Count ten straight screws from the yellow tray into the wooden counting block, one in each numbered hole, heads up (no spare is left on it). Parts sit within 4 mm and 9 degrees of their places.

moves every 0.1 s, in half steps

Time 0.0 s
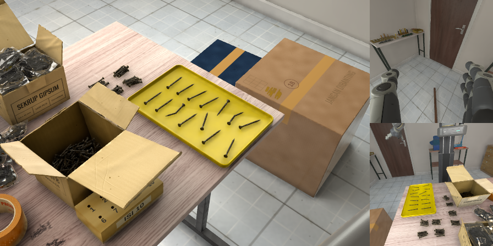C547 R691588376592538490489501401152t500408676i530590678m500590678r470590678e548506365

Rt500501500i500499500m500499500r500499500
R480506505510506502500t500509500i500491500m500491500r500491500
R450518511525516506500t500512500i500488500m500488500r500488500
R423530515535526507500t500511499i500489499m500489499r500489499
R405540515538532510500t500508499i500490499m500490499r500490499
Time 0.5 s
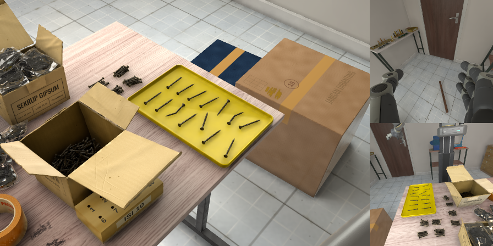C547 R678593378589544485474520405134t500420676i530577678m500577678r470577678e547500362

R395546513538536515500t500507500i500489500m500489500r500489500
R392548511535538516500t500507500i500488500m500488500r500488500
R390548507530538516500t500507500i500488500m500488500r500488500
R389550505525536519500t500507500i500488500m500488500r500488500
R391550504520534519500t500508499i500490500m500490500r500490500
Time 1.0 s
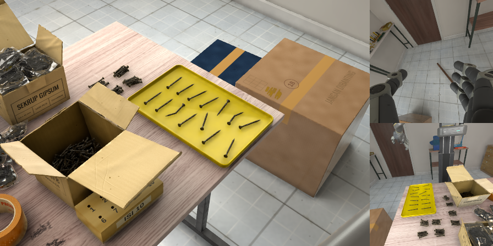C547 R648607380574562473441539429108t500429676i530560678m500560678r470560678e546492356

R393548504519534520500t500508499i500495500m500495500r500495500
R390548503514534520500t500509499i500496500m500496500r500496500
R387546502512534521500t500510500i500498500m500498500r500498500
R387546502510534520500t500501500i500497500m500497500r500497500
R390544503508532521500t500509501i500493500m500493500r500493500
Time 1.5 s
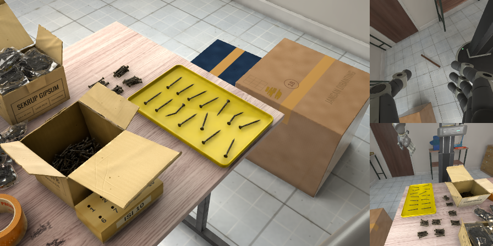C547 R617620381552577462417534456093t500439676i530555678m500555678r470555678e547490355

R390542503506532522500t500501500i500499500m500499500r500499500
R389542501503532521500t500510500i500497500m500497500r500497500e503512510
R387542502503532521500t500501500i500503500m500503500r500503500e499516512
R385540503502532521500i500503500m500503500r500503500
R388538504499532521500
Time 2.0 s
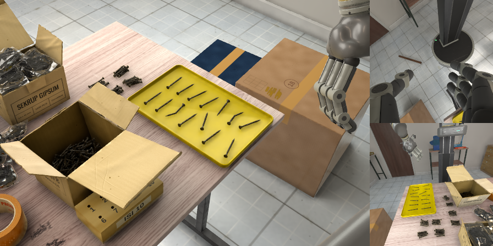C547 R585631382524585453403519484087t500444676i530554678m500554678r470554678e547493358

R390538503498532519500
R388538504496532520500
R386536504494532521500
R386536504494534521500
R386536504493536521500
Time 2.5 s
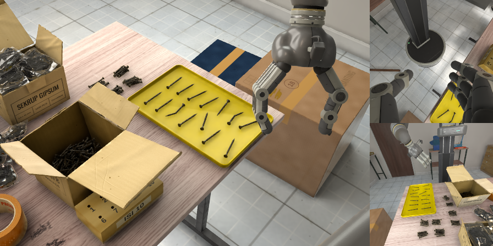C547 R553641383494584446401502514089t500443676i530555678m500555678r470555678e548501363

R387536506491536522500e505544524
R388536508488534521500e503550525
R386538509486536520500
R388540508484538521500
R393542510484538521500
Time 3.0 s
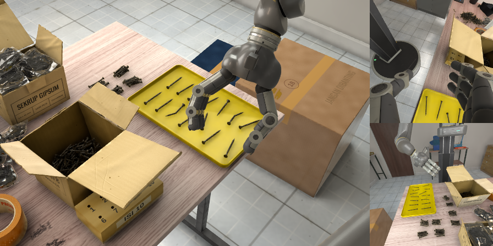C547 R521651385460572443412489547089t500443676i530555678m500555678r470555678e549516370

R402540510483538520500
R418538509482534518500
R434534510485530514500
R459524507490520512500
R484510503496510506500
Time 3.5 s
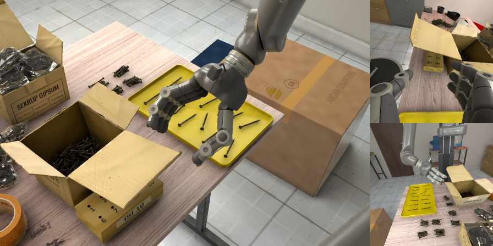C547 R502659388438558447428486568089t500443676i530555678m500555678r470555678e552533375

hold
R502500499
hold
hold
R488528493499504503500
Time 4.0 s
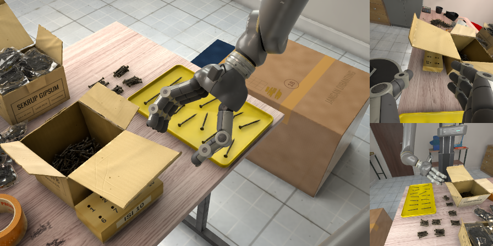C547 R502659388437558448429486569089t500443676i530555678m500555678r470555678e553533375

R474556484499508507500
R465566479498510510500e496562506
R461556479498510510500e497556504
R464544476e495540504
R468530476501504502500e491522500
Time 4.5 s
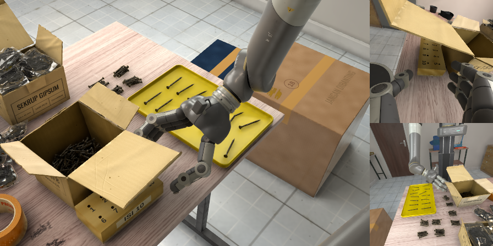C547 R492674382430552451435482574089t500443676i530555678m500555678r470555678e552548376

R472518478e488510499
R478514477e491506500
R482510482e491504500
R486506485e491502500
R487504486e493500499
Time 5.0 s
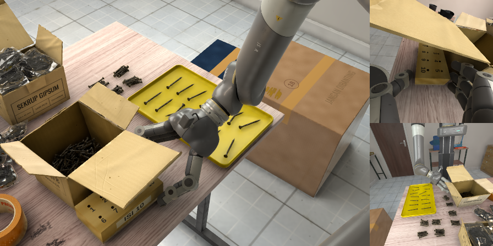C547 R486677377430552452436482574089t500443676i530555678m500555678r470555678e550550376

R491502491e496500500
R496502495e497498499
Re496498502
hold
hold
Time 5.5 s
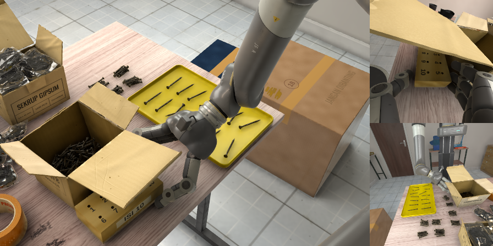C547 R486678376430552452436482574089t500443676i530555678m500555678r470555678e549549376

Rt500504500i500496500m500496500r500496500
Ri500495500m500495500r500495500
Ri500495500m500495500r500495500
Rt500504500i500495500m500495500r500495500
Rt500504500i500496500m500501500r500496500
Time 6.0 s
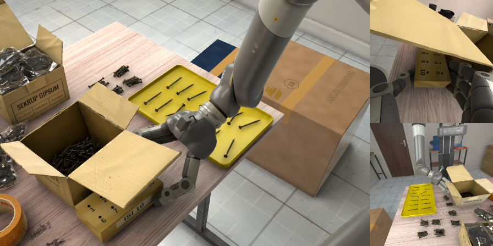C547 R485678376430552452436482574082t500446676i530550678m500551678r470551678e549550376

Rt500500499i500499500m500499500r500499500
Rt500506499i500498500m500497500r500497500
Rt500515498i500494499m500491499r500492499
Rt500522497i500489499m500487499r500488499
Rt500518497i500492499m500489499r500490499
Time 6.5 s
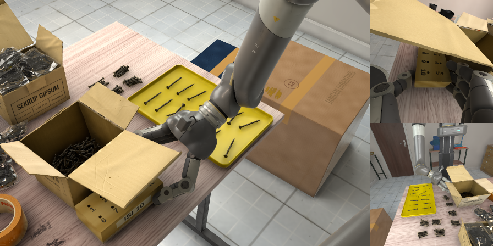C547 R486678376430552452436482574076t500452676i530541677m500551678r470548678e549549376

Rt500516498i500494500m500487499r500489499
Rt500510499i500499500m500489499r500491499
R500500500t500507500i500502501m500491500r500493500
R508498503498504501500t500504500i500504501m500492500r500495500
R518498505500508500500t500503500i500505501m500493500
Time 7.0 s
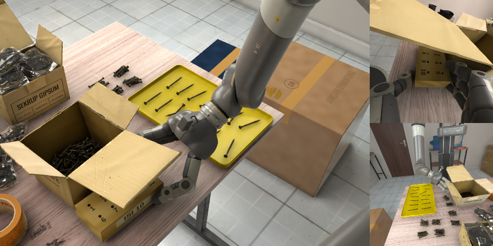C547 R486678376429552453437482575077t500451676i530541678m500551678r470548678e550550376

R529498506500512500500t500503500m500494500r500496500
R539498507500516500500t500502500i500503500r500496500
R545500505501520497500r500497500
R545500500502522495500m500492499
R543500497502524495500t500499500i500501500
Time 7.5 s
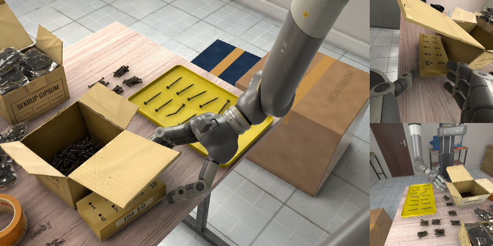C547 R496677377423554466450482585072t500452676i530544678m500547678r470545678e559546377

R537500498504526494500i500503500m500498500r500502500
R529500499504524494500
R520498499503518496500
R510500497
hold
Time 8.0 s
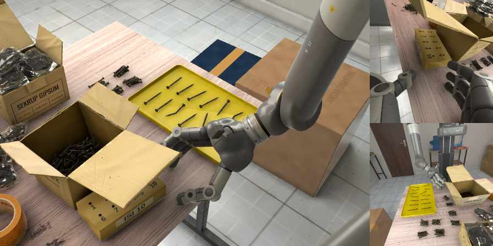C547 R502677377420557480464481591072t500452676i530547678m500547678r470547678e569541376

R500500500499500498500
hold
R500500500500500500500
R499498503501498502500t500496500i500504500m500504500r500504500
R495494512495486504500t500491500i500508500m500508500r500508500
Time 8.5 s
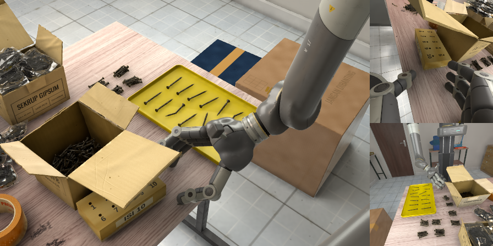C547 R501677378420557478462482591075t500450676i530548678m500548678r470548678e569541376

R487492520492472506500
R477492520490468507500
R467494514490468507500
R463496502492474506500
R463500492494482505500
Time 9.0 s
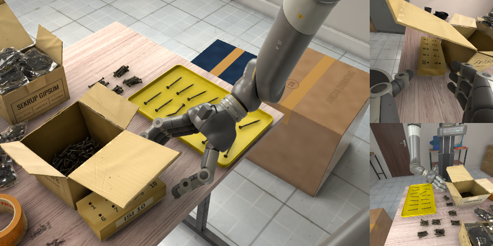C547 R494675380427549453440486579088t500443676i530554678m500554678r470554678e557549377

R467504483496490502500
R471504476
R472506474e479502499
R475508477e481500498
R480506483
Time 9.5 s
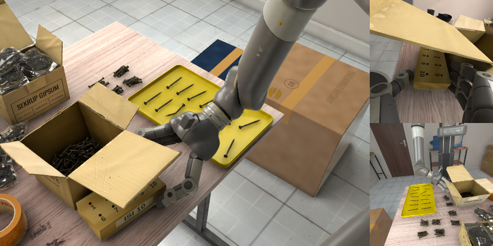C547 R486677374428548450438487577088t500443676i530554678m500554678r470554678e551552376

R486502489
hold
R499502498
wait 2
Rt500504500i500496500m500496500r500496500
Rt500512500i500488500m500488500r500488500
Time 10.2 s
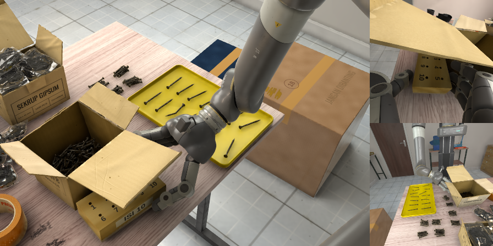C547 R485677373428548450438486577088t500443676i530554678m500554678r470554678e550552376

hold
Rt500512500i500488500m500488500r500488500
Rt500504500i500500499m500498500r500499500
Rt500513498i500498499m500493499r500496499
Rt500522496i500495499m500488498r500492499
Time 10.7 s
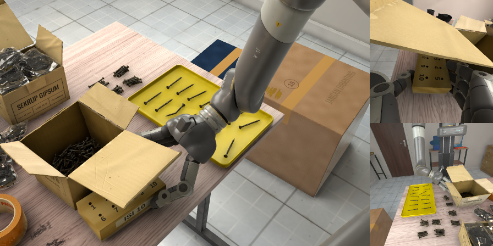C547 R485677373428548451438486577076t500450676i530543677m500549679r470548678e550551376

Rt500525495i500492499m500485498r500489499
R500500500t500525495i500491499m500482497r500486498
Rt500524495i500493499m500480497r500485498
Rm500479497
hold
hold
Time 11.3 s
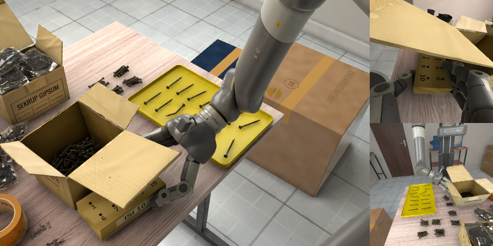C547 R485677373428548450437485577075t500453675i530532676m500551678r470548678e550551376

R505500502
R513500505497504499500
R524500508497506499500
R534500510499510498500
R537500513499512498500
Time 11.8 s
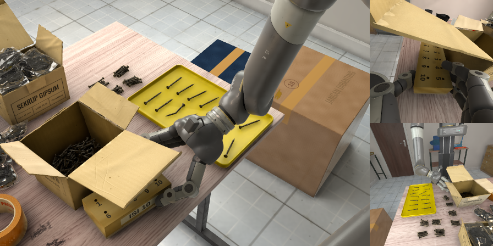C547 R489677374425547454441485580075t500453675i530532676m500551678r470548678e554551377

R539500512499514498500
R538500510499518498500
R540500509499520498500
R541500507498522496500
R541500507498524496500
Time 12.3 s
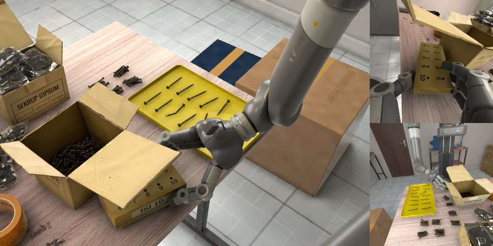C547 R497677376419548467455485588075t500453675i530532676m500551678r470548678e564549377

R534500506500524496500
R527500505500520496500
R518500505499512498500
hold
hold
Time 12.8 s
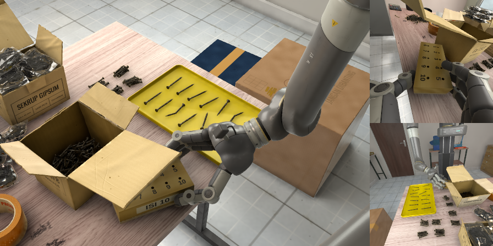C547 R501677376416548475465485592075t500453675i530532676m500551678r470548678e571547377

hold
R512500503500512496500
R521500501499520494500e525480497
R527498500500530491500e533476495
R531498500502536490500
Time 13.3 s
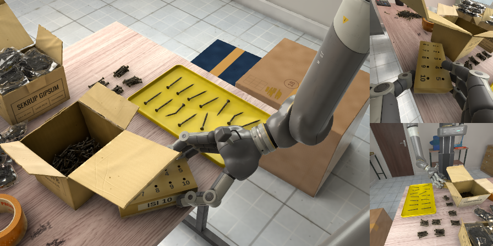C547 R503677376415552489478485597075t500453675i530532676m500551678r470548678e576544376

R531498500501538488500
R530498501500540487500
R525498501498540487500
R523498502499540489500
R520498504499534489500
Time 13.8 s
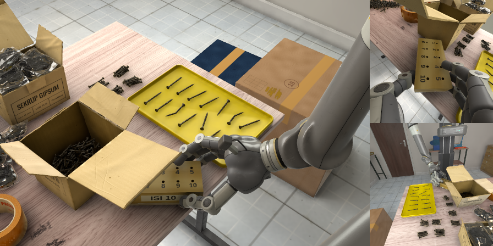C547 R508677375421560515508486599075t500452675i530532676m500550678r470549678e587541373

R516498506498528492500
R512500505500518496500
hold
hold
hold
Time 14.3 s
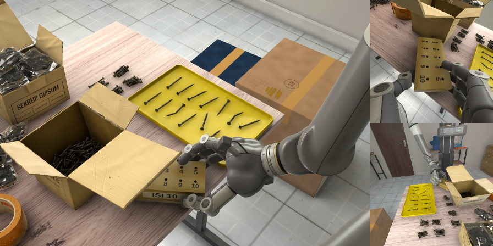C547 R510677375424561521516486598075t500452675i530532676m500550678r470549678e588540373

R507500505501514497500
R507500505500522496500
R510500506498530496500
R511500508500536496500
R512500510500540496500e495514503
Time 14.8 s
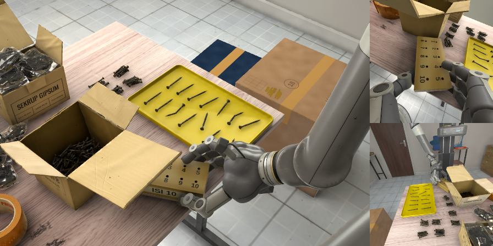C547 R510677375431563535534486593075t500451675i530532676m500549678r470549678e587541373

R510500511498540496500
R508500512498542496500
R506500513500542496500e456514510
R504500513500542496500e429504515
R503500516498540496500e417502512
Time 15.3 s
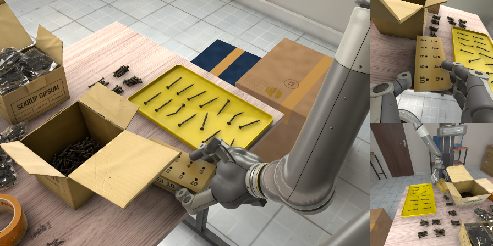C547 R511677377446565553561487578075t500451675i530532676m500549678r470548678e579544376

R502500517498536496500e419498508
R501500515500530496500m500482497e427498505
R502500513501520497500e453496503
hold
hold
